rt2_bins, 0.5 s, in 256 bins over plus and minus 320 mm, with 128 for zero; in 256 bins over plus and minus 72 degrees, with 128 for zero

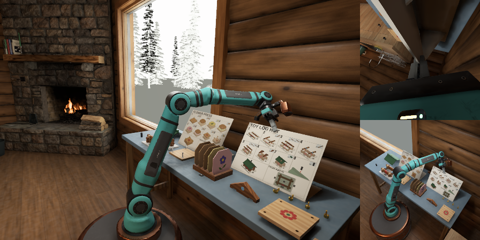R 671 -443 257, -42 -61 -67, 87 -6 -49, 3. Base. Camera -448 -938 540, 63 74 -21, 76 -64 3

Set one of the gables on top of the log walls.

0 127 109 128 128 128 128 254 128 128 128
